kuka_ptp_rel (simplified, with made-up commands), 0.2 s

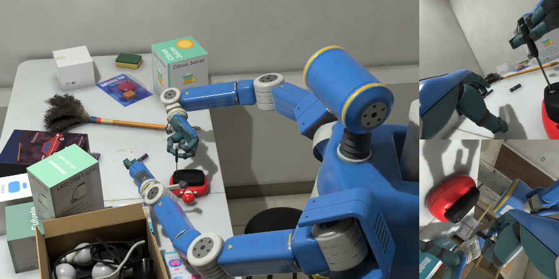R joints 42 66 -48 62 -23 106 -11, 523 -302 134, 31 93 -18, -95 31 -3, 0, tips 17 37 106, 20 54 108, 7 45 63. L joints 63 3 -68 55 8 -9 73, 635 -289 50, 21 -62 -76, -65 49 -58, 85, tips 15 3 124, 21 -97 125, 4 -97 125. Torso joints 504. Base. Camera 262 1217 1363, 8 -79 -60, -99 -11 0

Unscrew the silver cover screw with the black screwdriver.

R: PTP_REL {A1 0.10, A2 -0.06, A3 0.00, A4 -0.04, A5 -0.01, A6 -0.01, A7 0.10}
R: GRIP(0.2)
L: PTP_REL {A1 0.00, A2 0.01, A3 -0.01, A4 -0.04, A5 0.02, A6 0.05, A7 0.01}
L: GRIP(84.8)
